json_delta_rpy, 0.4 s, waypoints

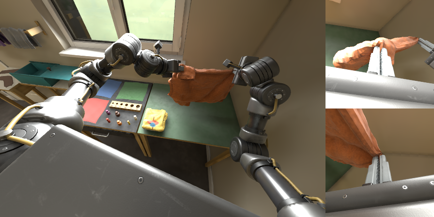R 697 -134 467, 85 6 -52, 51 6 86, 3. L 602 127 474, 77 -46 -44, -27 -86 44, 3. Base. Head 22 53. Camera 119 28 787, 56 23 -80, 38 -93 0

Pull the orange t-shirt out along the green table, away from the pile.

{"right": {"position": {"x": -118.2, "y": -38.8, "z": -65.7}, "rotation": {"roll": 2.8, "pitch": -1.2, "yaw": -7.4}, "grip": 0.05}, "left": {"position": {"x": -54.3, "y": -28.2, "z": -61.9}, "rotation": {"roll": 5.6, "pitch": 4.7, "yaw": -7.4}, "grip": 0.01}, "base": {"forward": -0.1, "left": 0.0, "turn_left": 0.0}, "head": {"pan": -0.1, "tilt": 0.0}}
